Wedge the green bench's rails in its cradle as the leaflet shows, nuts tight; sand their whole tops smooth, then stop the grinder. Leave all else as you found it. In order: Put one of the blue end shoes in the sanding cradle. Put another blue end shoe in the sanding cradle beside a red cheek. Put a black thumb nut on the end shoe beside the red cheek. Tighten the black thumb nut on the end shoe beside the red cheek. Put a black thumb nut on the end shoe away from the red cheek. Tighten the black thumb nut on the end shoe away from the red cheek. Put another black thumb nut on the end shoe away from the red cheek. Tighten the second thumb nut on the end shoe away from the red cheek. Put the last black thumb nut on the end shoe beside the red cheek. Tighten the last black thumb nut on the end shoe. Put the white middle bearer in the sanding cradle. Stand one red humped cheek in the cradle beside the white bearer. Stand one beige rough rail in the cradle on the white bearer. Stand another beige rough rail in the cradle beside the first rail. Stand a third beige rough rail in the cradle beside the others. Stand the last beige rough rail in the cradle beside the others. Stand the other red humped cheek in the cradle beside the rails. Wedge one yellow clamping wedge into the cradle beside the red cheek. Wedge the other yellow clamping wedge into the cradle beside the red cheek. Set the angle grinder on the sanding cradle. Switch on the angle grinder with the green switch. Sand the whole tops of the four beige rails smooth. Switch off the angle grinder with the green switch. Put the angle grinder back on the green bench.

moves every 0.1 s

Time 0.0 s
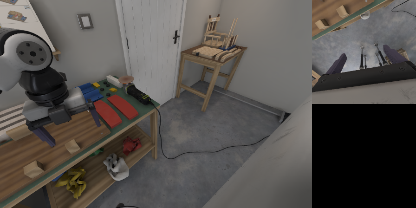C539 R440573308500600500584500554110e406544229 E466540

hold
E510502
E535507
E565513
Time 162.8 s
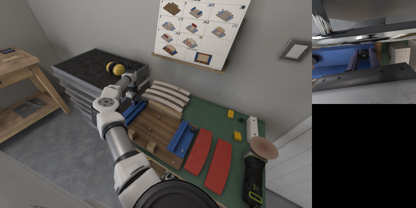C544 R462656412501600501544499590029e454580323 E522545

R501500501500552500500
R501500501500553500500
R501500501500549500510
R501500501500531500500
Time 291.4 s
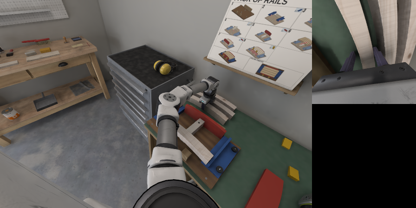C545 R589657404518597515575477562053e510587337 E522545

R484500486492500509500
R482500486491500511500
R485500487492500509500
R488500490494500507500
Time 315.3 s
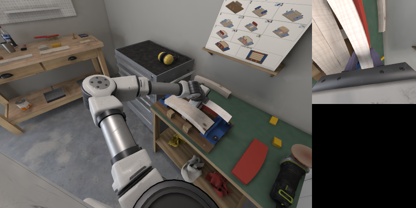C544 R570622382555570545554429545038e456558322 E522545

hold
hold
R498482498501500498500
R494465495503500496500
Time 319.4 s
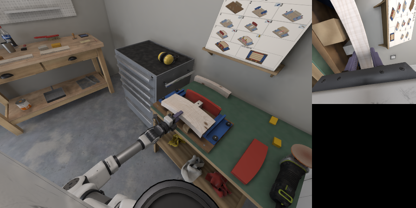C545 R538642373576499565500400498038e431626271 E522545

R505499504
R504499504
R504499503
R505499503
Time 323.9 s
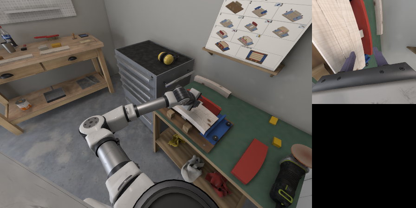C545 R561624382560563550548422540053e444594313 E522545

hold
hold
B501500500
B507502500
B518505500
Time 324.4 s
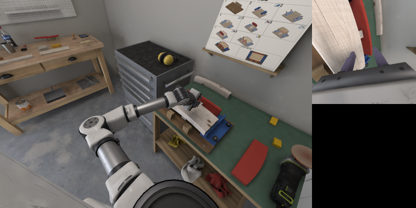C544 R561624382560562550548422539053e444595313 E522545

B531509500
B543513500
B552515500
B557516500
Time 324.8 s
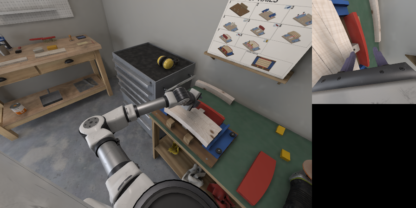C544 R561624382560563550548422540053e444595310 E522545

B559517500
B559517500
B556516500
B549514500
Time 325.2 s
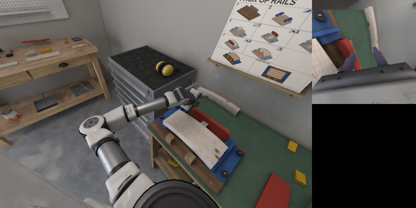C545 R561625382560563550549422540053e444594310 E522545

B539512500
B528508500
B516504500
hold
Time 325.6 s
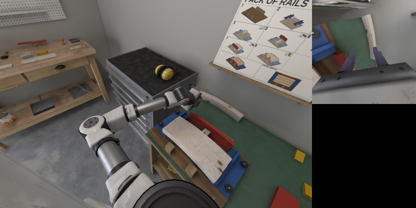C545 R561625382560563550549422540053e444594313 E522545

hold
hold
hold
hold
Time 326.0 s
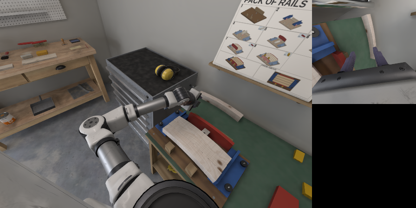C545 R561624382560563550548422540053e444594313 E522545

hold
hold
R505488502499500501500
R512480506
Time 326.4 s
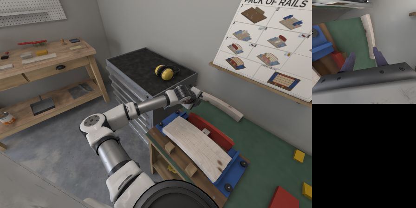C545 R562621383560563549549423540053e445593314 E522545

R524494512497500504500
R536514518495500506500
R542523522494500506500
R542525522495500506500
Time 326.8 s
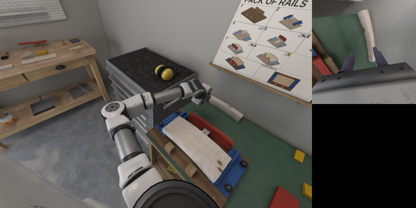C545 R578626391554571544555430546053e460589326 E522545

R541524520495500507500
R541524520495500507500
R542524521495500506500
R541525522495499506500
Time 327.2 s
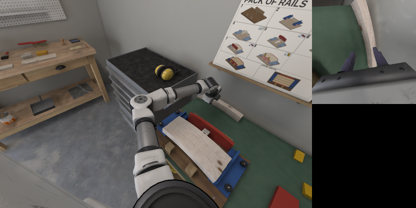C545 R596637399547580538561439551053e484588335 E522545

R541525521494499507500
R540525521495500506500
R534525518496500505500
R526524515497500504500
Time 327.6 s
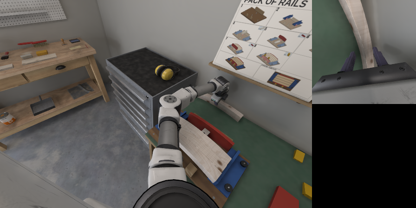C545 R612647407540586532566449555053e512590337 E522545

R514515509
hold
R499500501
hold
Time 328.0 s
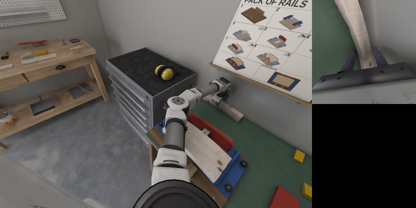C545 R615650409539586531566450555053e520591336 E522545

hold
hold
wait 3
R504509503
R508518507
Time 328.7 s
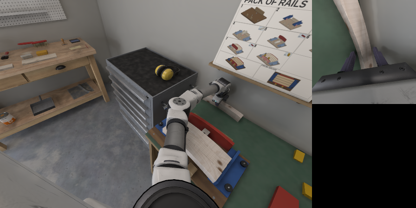C544 R616652410539586532566450555053e521592335 E522545

R509520507
R506515505
R500508500
R494503494
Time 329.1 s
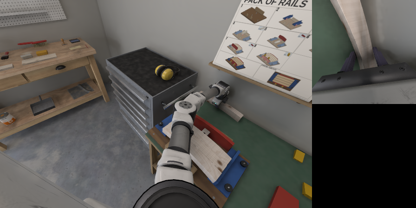C545 R617658411539586532566450555053e527595333 E522545

R488501490
R484502487
R480502484499500502500
R478502482497500504500
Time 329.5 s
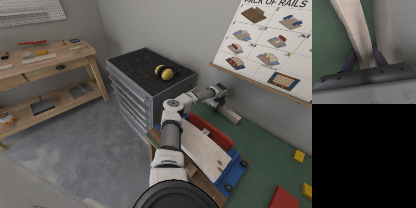C545 R610658405538587531567451556054e515595336 E522545

R476501480494500506500
R475501479492500509500
R474500479491500511500
R475500479490500511500
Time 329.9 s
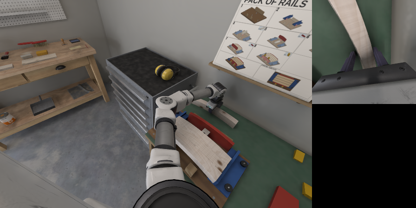C545 R599658396526594521572466560053e508592337 E522545

R475501479491500510500
R475500478491500510500
R475499479491500510500
R477500480492500510500
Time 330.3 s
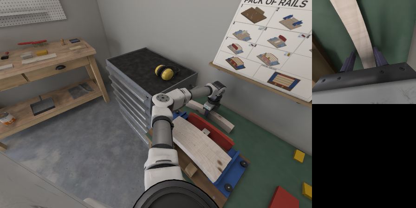C545 R588658387511599509576486563053e504589337 E522545

R480500483493500509500
R483500486494500507500e496500500
R487500490495500505500
R490500492496500504500
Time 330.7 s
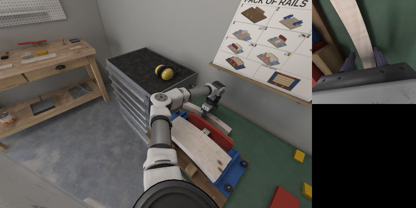C545 R582658382503600502577497564053e502588337 E522545

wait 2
R500500500
R500500500500500500460
R500500500500500500460
R500500500500500500460
hold
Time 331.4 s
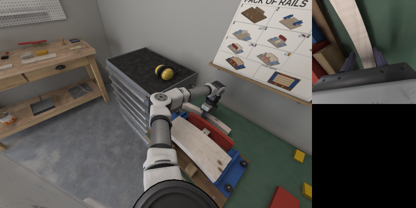C545 R581657381501600500577499564045e502587337 E522545

hold
R500500499500501500462
hold
R500500500500500500500
hold
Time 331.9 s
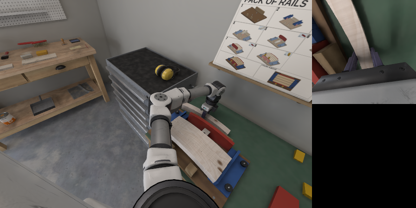C545 R581657381501600500577500564038e502587338 E522545

hold
R504487498502500498500
R509473495504500496500
R516465490507500492500
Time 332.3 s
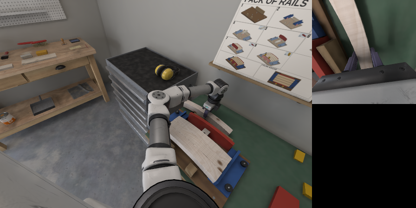C545 R584651379505600504577494564038e500585338 E522545

R521464487509500489500
R517462488510501487500
R509457494511500486500
R502455497511500487500
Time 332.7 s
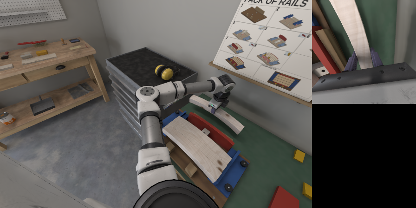C545 R589634375524595520573469561038e490579337 E522545

R498455498510500487500e469492494
R491459495510500487500e464497491
R484465491511500487500
R476480485511500487500
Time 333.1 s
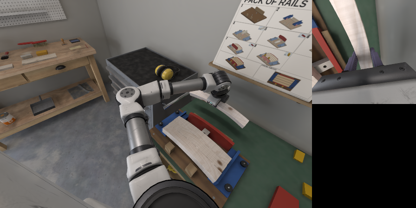C545 R584618373541584535565446554038e475577333 E522545

R471496481510501487500
R469509479510501488500
R472514480508500490500
R484510486504500494500
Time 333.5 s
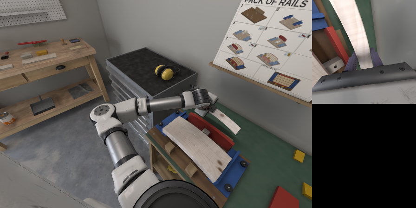C545 R572622364554571545555430545038e453587321 E522545

R495503495501500498500
hold
hold
R499499500 B499500500
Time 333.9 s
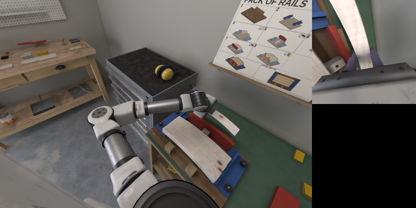C545 R572622364555571545554429545038e451589320 E522545

B493498500
B481494500
B468491500
B457488500
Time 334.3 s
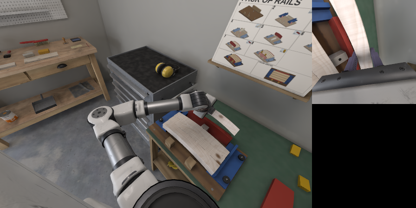C545 R571622364555571545554429545038e451589322 E522545

B448485500
B443483500
B440482500
B441482500
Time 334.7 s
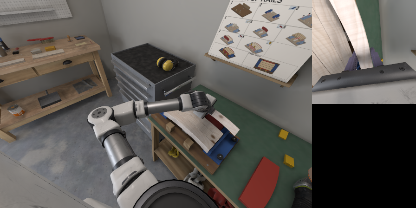C545 R571622364555571545554429545038e451589320 E522545

B445484500
B452486500
B461489500
B472492500
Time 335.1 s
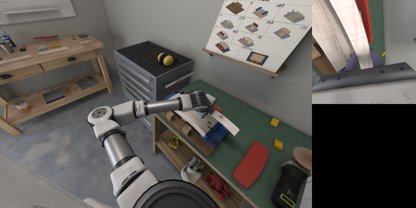C544 R571622364555571545554429545038e451589322 E522545

B485496500
hold
hold
hold
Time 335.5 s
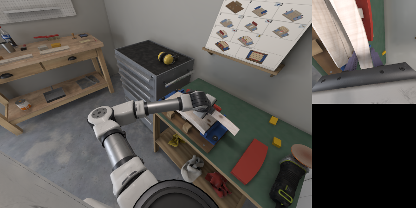C545 R571622364555571545554429545038e451589319 E522545

hold
hold
hold
hold
R498482498501500498500
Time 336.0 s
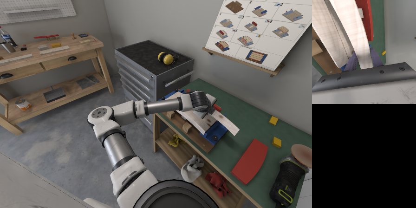C545 R571622364555571545554429545038e451589320 E522545

R494465496503500496500
R482462491507500492500
R470472487511500488500
R460492493512500486500
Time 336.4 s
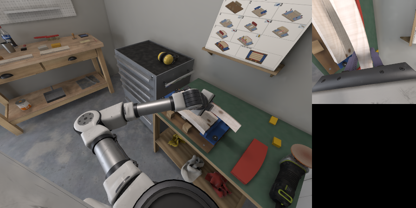C545 R564609361562560551546420538038e440590311 E522545

R457511501511500486500
R458522506511500486500
R459526508512500486500
R460528509512500486500
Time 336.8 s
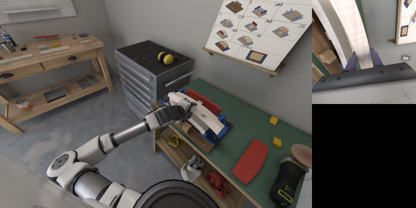C545 R546617363572536559528407522038e426609282 E522545

R462529509511500486500
R469533511511499486500
R478536512511499486500
R492537510509500489500
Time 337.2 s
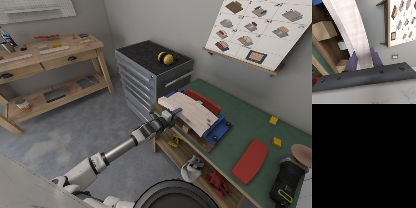C545 R532631368577509564507400506038e423613267 E522545

R502532507506500492500
R505519503503500496500
R503505500501500498500
hold
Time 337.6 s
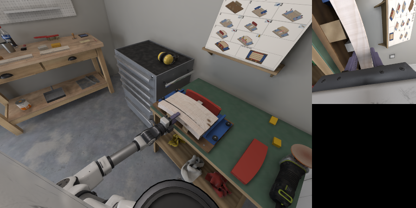C545 R533641370577500564500400501038e426619269 E522545

hold
hold
hold
R500498500
R500498501
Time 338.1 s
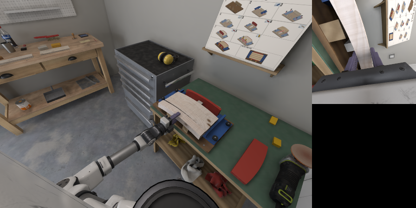C545 R533640370577500564500400501038e426619269 E522545

hold
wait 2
R501499500501500500500
R502501501
R503502503501501500500
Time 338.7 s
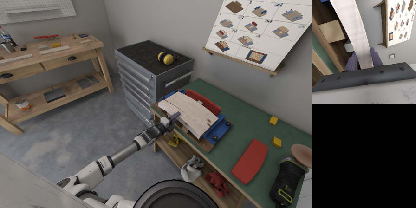C545 R533641370577500564500400500038e427619269 E522545

R503501503
R504500503
R504500503
R504499504
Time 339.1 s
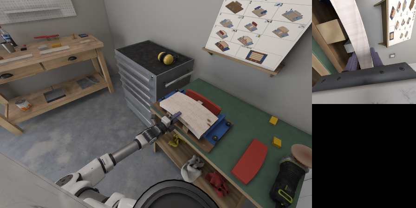C545 R535641371578500563500400500038e428619272 E522545

R504499504
R505499504
R505499504
R505499504
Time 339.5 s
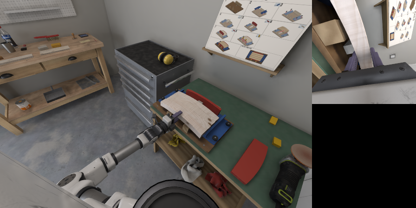C545 R536641373578500563500400500038e429621273 E522545

R505499504
R505499504
R505499504
R505499504
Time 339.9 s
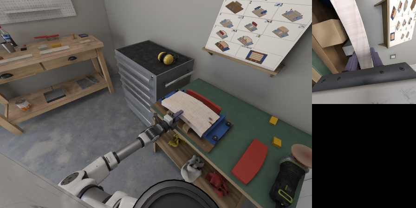C545 R538641374578500563500400500038e430622274 E522545

R505499504
R505499504
R505499504
R505499503
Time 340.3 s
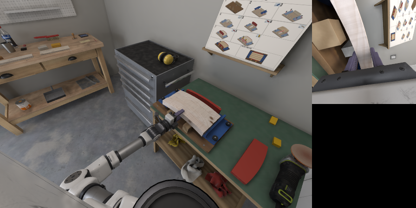C545 R540641376578500563500400500038e432624276 E522545

R505499503
R505499504
R505499504
R505499504
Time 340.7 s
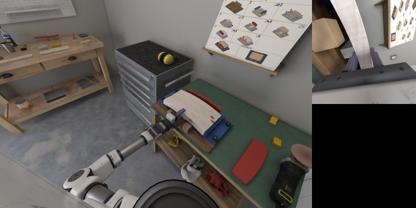C545 R542641377577500563500400500038e433625277 E522545

R505499504
R505501503
R503503502
R502503501
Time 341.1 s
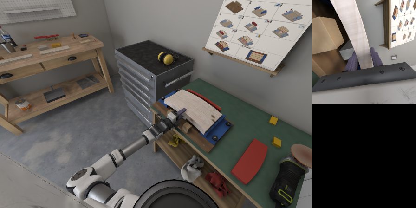C545 R543642378577500563500400500038e435626279 E522545

hold
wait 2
R501500500500500500515
hold
hold
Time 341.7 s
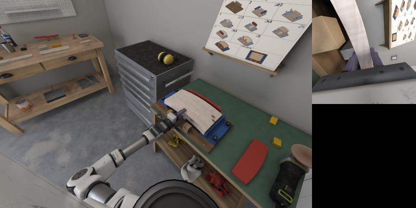C545 R544642378577500563500400500042e435627279 E522545

hold
hold
hold
R494501496
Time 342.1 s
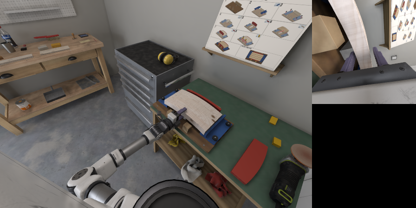C545 R544642378577500563500400500053e435627279 E522545

R484500487
R483500486500500500460
R492500494500501500460
R501500501500501500460
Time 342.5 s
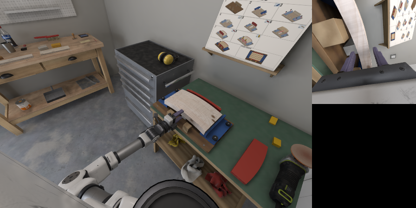C544 R539642375578500563500400500053e431623275 E522545

R504500503
hold
R500500501500500500460
hold
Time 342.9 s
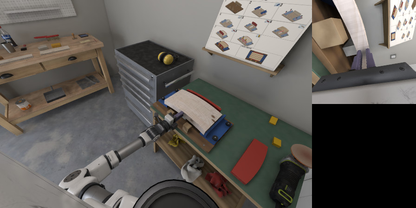C545 R539642375578500563500400500013e431623276 E522545

hold
hold
hold
hold
